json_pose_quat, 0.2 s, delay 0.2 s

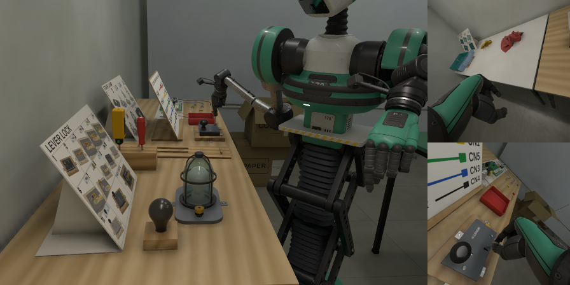R -195 -623 120, 0 1 -100, -71 -70 -1, 0, tips 15 39 124, 16 53 125, 6 45 63, -10 42 56, -22 41 51. L 459 258 240, 0 0 -100, -100 0 0, 15, tips 15 -26 125, 15 -68 126, 6 -43 74, -10 -40 66, -21 -39 59. Base. Camera 1096 363 488, -76 -58 -31, -62 79 4
{"right": {"position": [-0.195, -0.623, 0.120], "rotation": [0.004, -0.923, 0.386, 0.003], "gripper": 0.000, "thumb": [0.015, 0.039, 0.124], "index": [0.016, 0.053, 0.125], "middle": [0.006, 0.045, 0.063], "ring": [-0.010, 0.042, 0.056], "little": [-0.022, 0.041, 0.051]}, "left": {"position": [0.459, 0.258, 0.240], "rotation": [0.000, -0.706, 0.708, 0.003], "gripper": 0.015, "thumb": [0.015, -0.026, 0.125], "index": [0.015, -0.068, 0.126], "middle": [0.006, -0.043, 0.074], "ring": [-0.010, -0.040, 0.066], "little": [-0.021, -0.039, 0.059]}, "base": [0.000, 0.000, 0.000]}

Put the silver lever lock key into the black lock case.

{"right": {"position": [-0.193, -0.624, 0.117], "rotation": [0.023, -0.924, 0.382, 0.001], "thumb": [0.016, 0.050, 0.121], "index": [0.019, 0.043, 0.122], "ring": [-0.011, 0.042, 0.057], "little": [-0.021, 0.041, 0.052]}, "left": {"index": [0.015, -0.069, 0.126], "middle": [0.006, -0.044, 0.074], "ring": [-0.010, -0.041, 0.066], "little": [-0.021, -0.040, 0.059]}}
